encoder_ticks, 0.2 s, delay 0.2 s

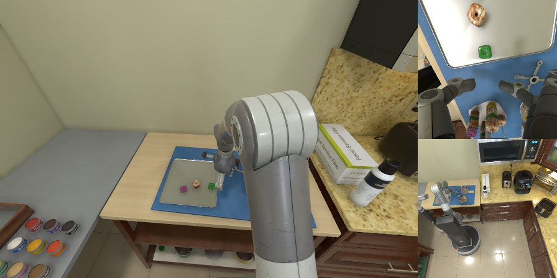R joints -21 22 -15 112 -7 55 9, 549 66 86, 0 -1 -100, 93 -37 0, 44, tips 0 -35 158, 30 123 158, 0 33 160, -30 124 157. Torso joints 733. Base. Head -2 39. Camera 26 153 754, 78 -3 -63, -4 -100 0
1809,2302,1873,3319,1967,2669,2149,44,0,-35,158,30,123,158,0,33,160,-30,124,157,733,0,0,2048,2024,2488

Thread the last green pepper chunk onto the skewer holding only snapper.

1788,2356,1916,3287,1982,2641,2128,44,0,-35,158,30,125,157,0,33,160,-30,123,158,733,0,0,2048,2024,2488
